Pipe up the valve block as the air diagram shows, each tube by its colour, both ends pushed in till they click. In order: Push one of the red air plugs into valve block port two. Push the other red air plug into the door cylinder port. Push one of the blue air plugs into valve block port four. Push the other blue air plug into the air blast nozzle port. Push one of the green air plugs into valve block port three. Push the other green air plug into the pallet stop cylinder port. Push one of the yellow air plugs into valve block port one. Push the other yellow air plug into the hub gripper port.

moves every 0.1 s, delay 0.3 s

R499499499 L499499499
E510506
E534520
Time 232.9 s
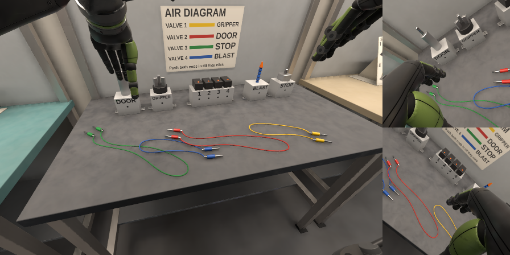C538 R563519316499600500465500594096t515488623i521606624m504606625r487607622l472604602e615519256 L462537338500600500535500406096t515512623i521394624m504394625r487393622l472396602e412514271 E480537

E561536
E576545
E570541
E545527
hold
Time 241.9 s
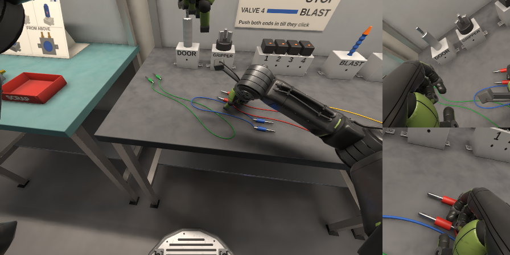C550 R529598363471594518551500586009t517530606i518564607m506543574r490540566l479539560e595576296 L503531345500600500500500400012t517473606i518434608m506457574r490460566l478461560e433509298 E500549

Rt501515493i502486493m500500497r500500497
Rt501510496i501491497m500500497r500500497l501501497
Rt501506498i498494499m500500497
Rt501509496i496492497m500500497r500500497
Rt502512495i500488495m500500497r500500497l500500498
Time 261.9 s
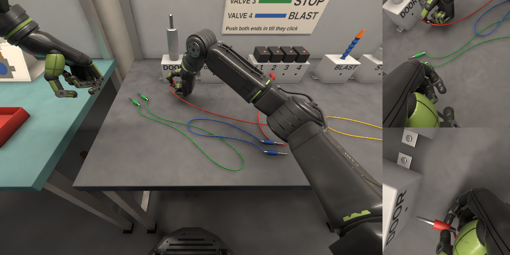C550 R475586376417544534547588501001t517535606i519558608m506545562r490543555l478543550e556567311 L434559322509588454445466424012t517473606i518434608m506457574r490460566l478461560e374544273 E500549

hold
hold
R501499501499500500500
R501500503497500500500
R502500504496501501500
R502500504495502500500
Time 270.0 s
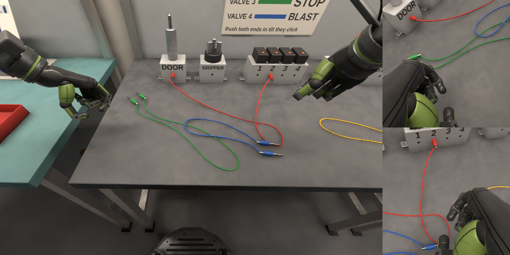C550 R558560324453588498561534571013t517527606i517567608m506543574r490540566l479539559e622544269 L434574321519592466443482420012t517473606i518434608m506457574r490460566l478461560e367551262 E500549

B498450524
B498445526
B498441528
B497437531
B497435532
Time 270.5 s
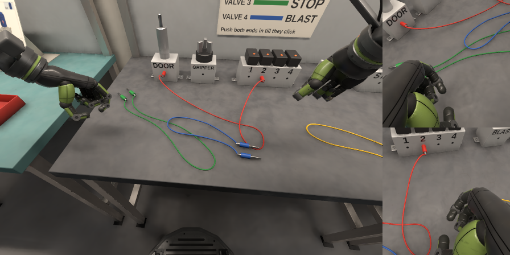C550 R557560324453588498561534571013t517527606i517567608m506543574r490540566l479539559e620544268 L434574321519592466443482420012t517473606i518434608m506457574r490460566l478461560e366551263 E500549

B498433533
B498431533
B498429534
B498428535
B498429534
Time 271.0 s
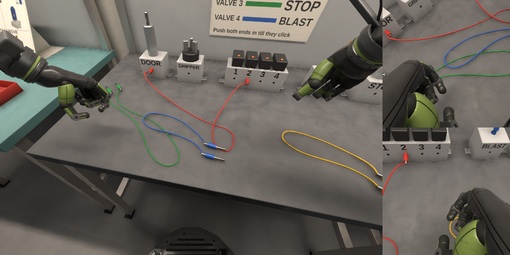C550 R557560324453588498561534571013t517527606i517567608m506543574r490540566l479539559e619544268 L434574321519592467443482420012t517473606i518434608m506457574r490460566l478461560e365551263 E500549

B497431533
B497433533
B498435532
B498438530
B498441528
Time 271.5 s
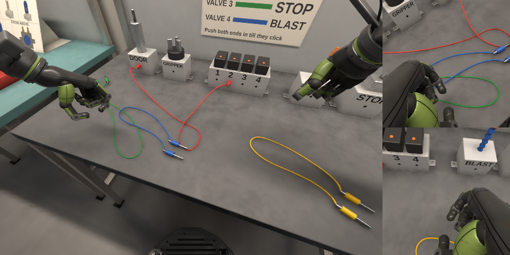C550 R557560324453588498561534571013t517527606i517567608m506543574r490540566l479539559e622544269 L434574321518592466443482420012t517473606i518434608m506457574r490460566l478461560e367551261 E500549

B498446526
B498451524
B498456522
B498461519
B498467516
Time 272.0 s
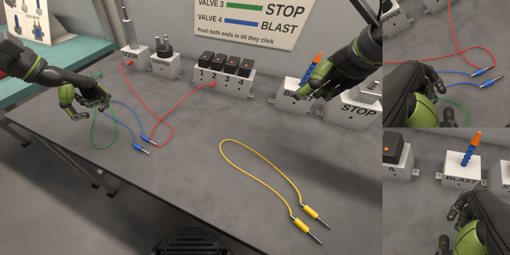C550 R557560324453588498561534571013t517527606i517567608m506543574r490540566l479539559e619544268 L434574321518592466443482420012t517473606i518434608m506457574r490460566l478461560e365551262 E500549

B499474512
B499481509
B499488506
B499494503
hold
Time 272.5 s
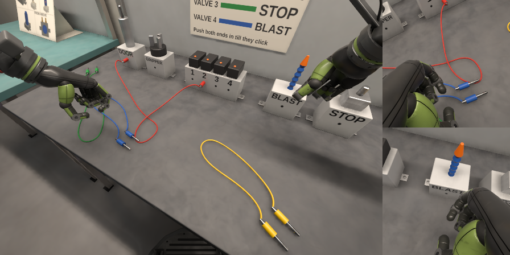C550 R557560324453588498561534571013t517527606i517567608m506543574r490540566l479539559e620544269 L434573321518592466443482420012t517473606i518434608m506457574r490460566l478461560e366551262 E500549

hold
hold
hold
hold
L501505499502500499500
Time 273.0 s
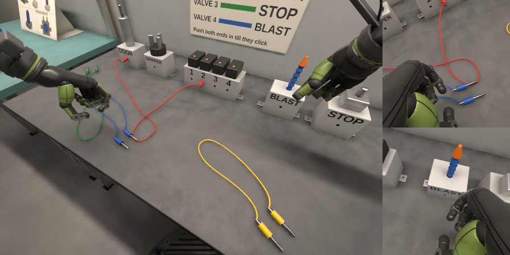C550 R557560324453588498561534571013t517527606i517567608m506543574r490540566l479539559e622543269 L434574321519592466443482420012t517473606i518434608m506457574r490460566l478461560e368551261 E500549

L500513499504500497500
L500523498507500495500
L500529498509499494500
L500526498508499495500
L500517499506500496500
L500508500
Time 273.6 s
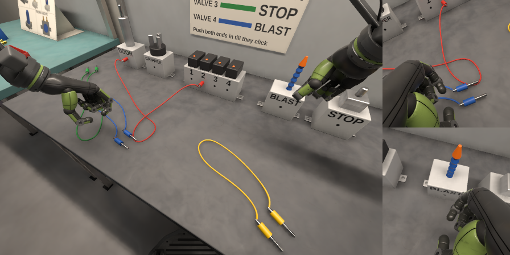C550 R557560324453588498561534571013t517527606i517567608m506543574r490540566l479539559e622544269 L434579321522593472442489419012t517473606i518434608m506457574r490460566l478461560e366553256 E500549

hold
hold
hold
L508507496501501500500
L515515492501502500500
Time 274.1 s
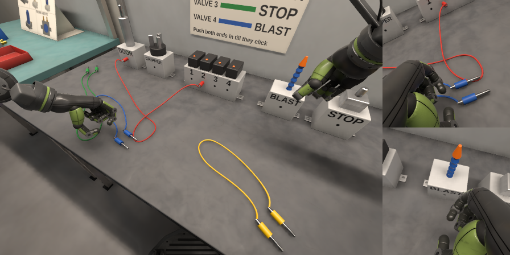C550 R557560324453588498561534571013t517527606i517567608m506543574r490540566l479539559e622544269 L435588321528594480442500419012t517473606i518434608m506457574r490460566l478461560e364554250 E500549

L514519489
L510518488
L504514491
L501509494
L499505496
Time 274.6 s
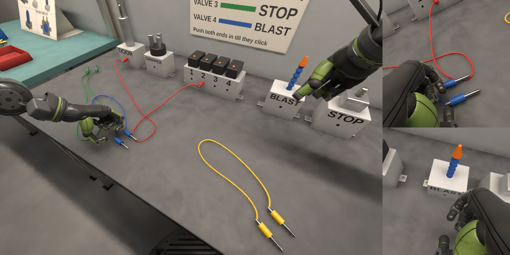C550 R557560324453588498561534571013t517527606i517567608m506543574r490540566l479539559e622544269 L439594318527594480441500420012t517473606i518434608m506457574r490460566l478461560e364555250 E500549

L499504497t500498500i499501500
L499504498t500495498i500505498m500500499r500500499l501500499
L500503499t501489496i502511495m500500497r500500497l501500497
L500501500t502484493i503516492m500500497
Lt500502502i499498502m500500501r500500501l500500501
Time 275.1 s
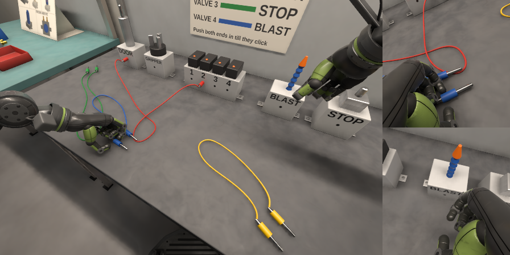C550 R557560324453588498561534571013t517527606i517567608m506543574r490540566l479539559e622544269 L440599316528594480441500420011t517472606i517434608m506457574r490460566l478461560e364555247 E500549

Lt500502501i500500501m500500502r500500501l500500501
Lt500495498i501507498m500500499r500499499l500500499
Lt501486493i503515492m500500497r500500497
Lt502485493i503514493m500500497r500500497l501500497
Lt502485493i503514493m500500497r500500497
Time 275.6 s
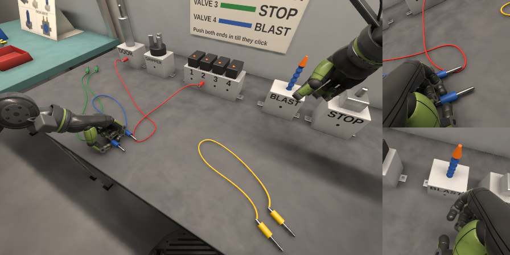C550 R557560324453588498561534571013t517527606i517567608m506543574r490540566l479539559e622544269 L440599316528594480441500420003t518467605i518440606m506457573r490460565l479461559e364556247 E500549

Lt502485492i503515492m500500497r500500497l501499498
Lt502484492m500500497r500500497l500500498
Lt502482490i504517490m500500497r500500497l500500498
Lm500500497l500500498
L500499499m500500497r500499498l500499498
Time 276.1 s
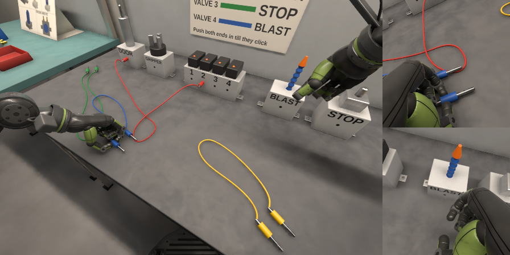C550 R557560324453588498561534571013t517527606i517567608m506543574r490540566l479539559e622544269 L440599316528594480441500420000t518465605i519442607m506457568r490460560l479460554e364556247 E500549

L500494499m500499498
L501486500499499500500
L504472501498496501500m500499499r499499499l500499499
L509461503497492502500
L516460505495487503500
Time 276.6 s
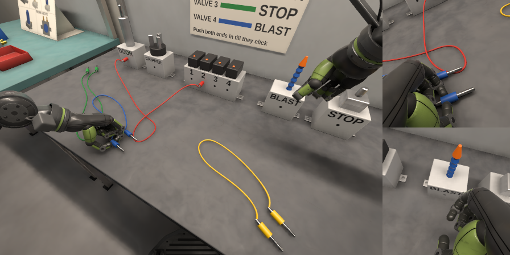C550 R557560324453588498561534571013t517527606i517567608m506543574r490540566l479539559e622544269 L440597316528594480441500419000t518465605i518442607m506456564r491459557l479459552e364555247 E500549

L524466508494484504500m500499499r500498499e510493536
L530478510493483504500e514492543
Re500498499 L534489512492483503500e519492545
L535497512492483502500
L535498512492482502500
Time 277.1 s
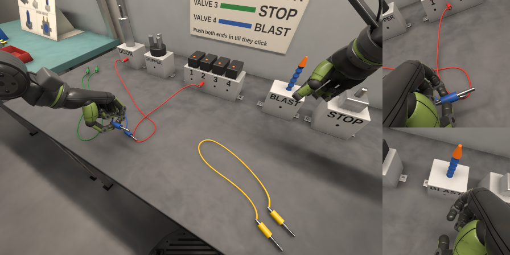C550 R557560324453588498561534571013t517527606i517567608m506543574r490540566l479539559e622544269 L448581319527594478459491409001t518465605i518443607m506455563r490457556l478458551e366554257 E500549

L534499511492482502500
L534499511493482501500
L535499511493483501500
L535499511492483500500
L534500511492482499500e534490528
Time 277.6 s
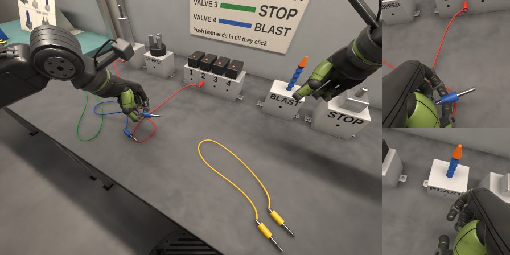C550 R557560324453588498561534571013t517527606i517567608m506543574r490540566l479539559e622543269 L466579325531591473490475404001t518465605i518443607m506455562r490457556l478458551e379550281 E500549

L534499511493482499500
L534499511493483499500
L534499511493483498500
L533500511493482497500
L533499512493482496500
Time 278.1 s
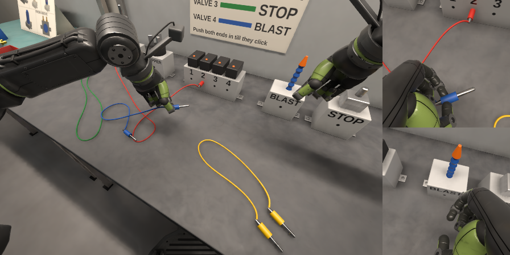C550 R557560324453588498561534571013t517527606i517567608m506543574r490540566l479539559e622543269 L485579331541587472521461410001t518465605i518443607m506455562r490457556l478458551e397545298 E500549

L533499512493483496500
L533499511493483496500
L532499512494483495500e534496509
L531500513495483495500
L526505515495482494500
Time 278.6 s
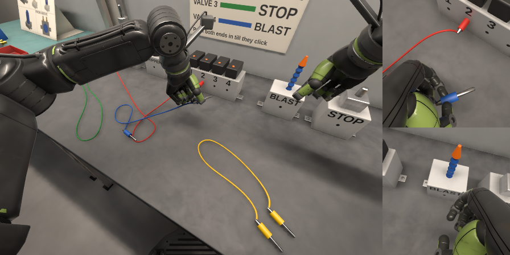C550 R557560324453588498561534571013t517527606i517567608m506543574r490540566l479539559e622543269 L504579338554580475545448428001t518465605i518443607m506455562r490457556l478458551e416543307 E500549

L520511515495482494500
L513518514495483494500
L508522512496484494500
L504519509497486494500
L502511504498490495500
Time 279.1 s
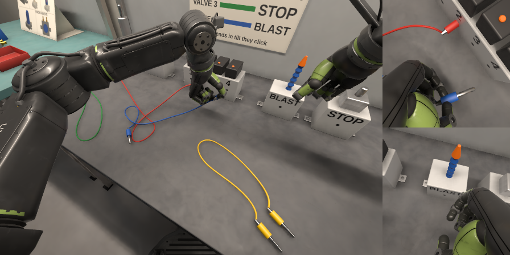C550 R557560324453588498561534571013t517527606i517567608m506543574r490540566l479539559e621543269 L519582347568572487559436451001t518465606i518443607m506455562r490457556l478458551e431544311 E500549

L500505501499494498500
hold
hold
hold
hold
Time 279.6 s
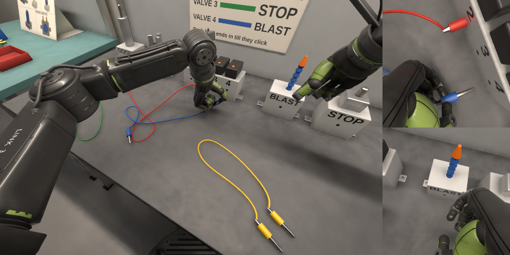C550 R557560324453588498561534571013t517527606i517567608m506543574r490540566l479539559e622543269 L522589351574567497562429466001t518465606i518443607m506455562r490457556l478458551e433551311 E500549

hold
hold
L498498499
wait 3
L500499500
L501499502
L502498504499500500500
L502498504
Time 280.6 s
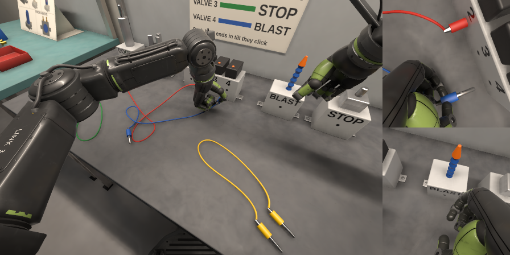C550 R557560324453588498561534571013t517527606i517567608m506543574r490540566l479539559e621543269 L521589351574567497562429466001t518465606i518443607m506455562r490457556l478458551e433551311 E500549

L502498504499501500500
L502498504
L502498504500500501500
L502498504
L501498504500500500500
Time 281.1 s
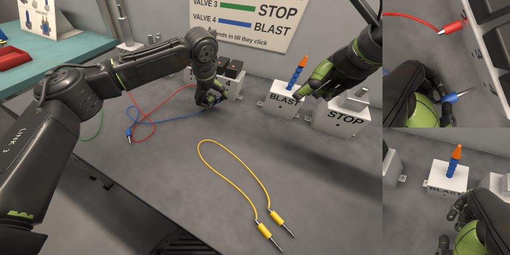C550 R557560324453588498561534571013t517527606i517567608m506543574r490540566l479539559e621543269 L523589353574567495562429467001t518465606i518443607m506455562r490457556l478458551e436550312 E500549

L501498504
L502499503
L502499503
L501499503
L500498502
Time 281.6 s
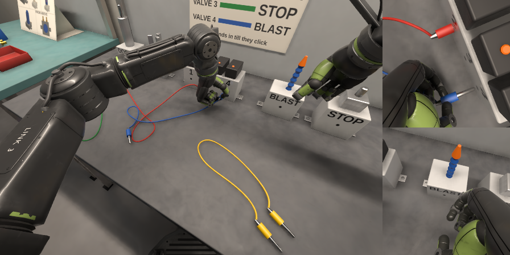C550 R557560324453588498561534571013t517527606i517567608m506543574r490540566l479539559e621543269 L524589355574568495563429467001t518465606i518443607m506455562r490457556l478458551e438550312 E500549

hold
hold
L499499499
L500499500
L501499503
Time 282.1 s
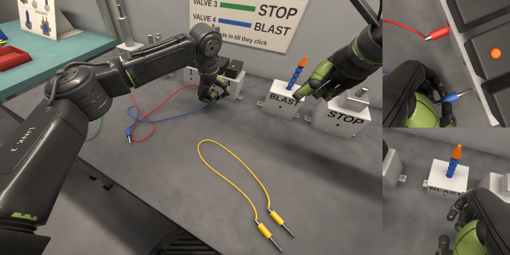C550 R557560324453588498561534571013t517527606i517567608m506543574r490540566l479539559e621543269 L525589357574568495563429467001t518465606i518442607m506455562r490457556l478458551e440550312 E500549

L503499506
L504498507
L504498508
L504498508
L503498507
L503498507
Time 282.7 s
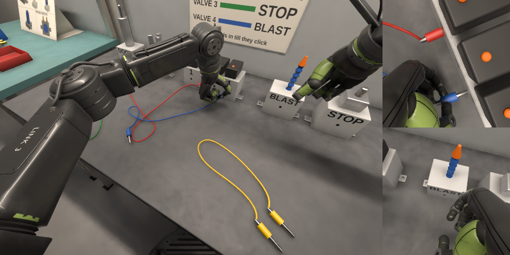C550 R557560324453588498561534571013t517527606i517567608m506543574r490540566l479539559e622543269 L526589359574568495563429467001t517464605i518442607m506455562r490457556l478458551e443550312 E500549

L504498508
L505498509e509494499
Re500502501 L505499509e510491499
L504498508e510492499
L503498507e509495499
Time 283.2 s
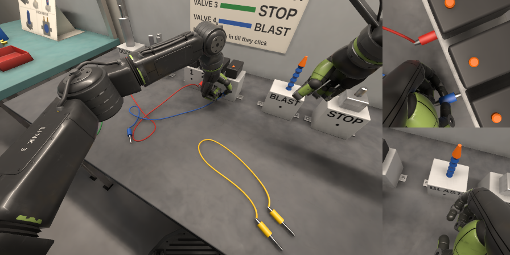C550 R557560324453588498561534571013t517527606i517567608m506543574r490540566l479539559e622543269 L528589362574568495563429467001t515464605i518442607m506455562r490457556l478458551e447550313 E500549

Le506496499
L502498506
L502498506
hold
Lt504486492i503515491
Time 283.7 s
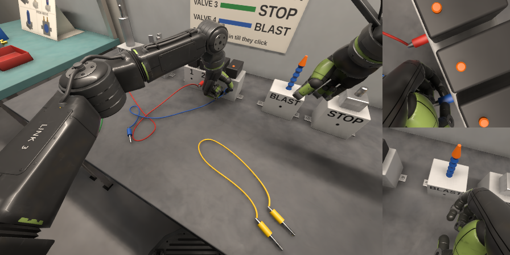C550 R557560324453588498561534571013t517527606i517567608m506543574r490540566l479539559e622543270 L529589364573568495563429467001t515464605i518442607m506455562r490457556l478458551e450546312 E500549

R505500503500502500500 L500498502t502495497i501506497
R511499507500504500500 L498498498t500501500i500499500
R520499511499507500500 L498499497t500503500i499498500
R527498514499510500500 L498499497t500505500i500496499
R524497511500509500500 L497498497t501508500i499493499m500501505r500501502l501502502
R516497506501506499500 L496497497t502507502i499493500m500502507r500502506l500502505
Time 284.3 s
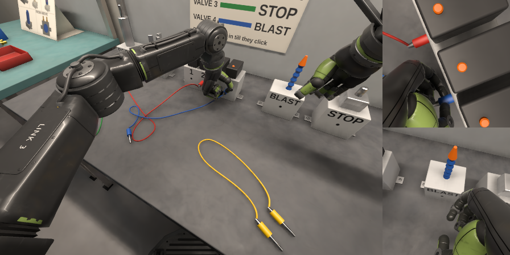C550 R559560325453588500563534570013t517527606i517567608m506543574r490540566l479539559e622544269 L529588364574567496563429467002t514465605i518441608m506455562r490457556l478458551e448546312 E500549

R507498503501503499500 L491492498t502503501i499496500m500501508r500501504l500501504
L486487498500501500500t502500501i500500501m500500506r500503504l500501503
R499498499500501500500 L482485491501505501500m500500505r500502504l500500502
L480485483502510503500
L476486478503514504500l501500502
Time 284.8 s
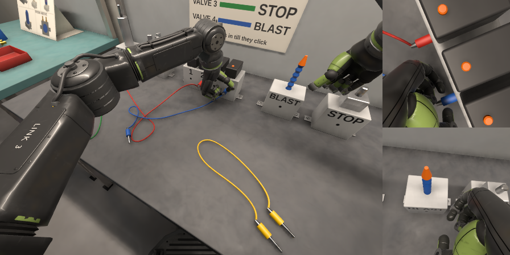C550 R569559331453588505571534561013t517527606i517567608m506543574r490540566l479539559e623544266 L527587363574568495563429467014t516473606i517433607m506456569r490459560l478460555e445546312 E500549

R499499499 L473488476503517504500r500500502
L473493481504518504500l500500502
L475496488504518504500r500499501l500500502
L477498492504518504500e481495496
L477499493505518504500e481498496
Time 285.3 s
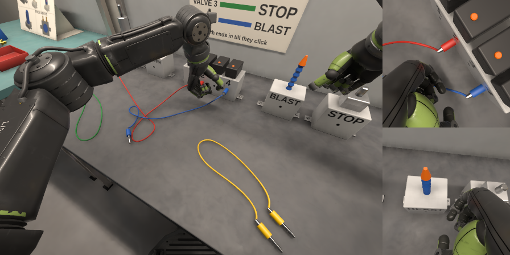C550 R570559331453588505572535560013t517527606i517567608m506543574r490540566l479539559e623544266 L514580353567572483557435450012t517472606i517434608m506457574r490461565l479461558e429542310 E500549

L477499493505518503500e480499495
L477500493505518503500e481502495
L478499494506518503500e481502494
L478500494506518502500
L478499494506518501500
